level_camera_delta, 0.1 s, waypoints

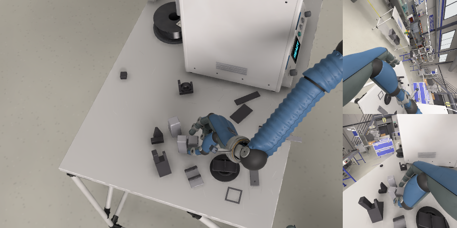R -32 1291 681, -66 74 8, 12 0 99, 31, tips 26 36 197, 27 115 200, 10 70 118, -18 65 105. L 137 1063 239, -30 -3 95, 88 -40 26, 154, tips 26 17 196, 37 -167 199, 7 -168 200, -22 -169 194. Camera 2386, -7 85 53, 100 9 0

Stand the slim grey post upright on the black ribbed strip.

R500490500500500500499t500500500i500500500m500501502r500500500 L500500500500500500500
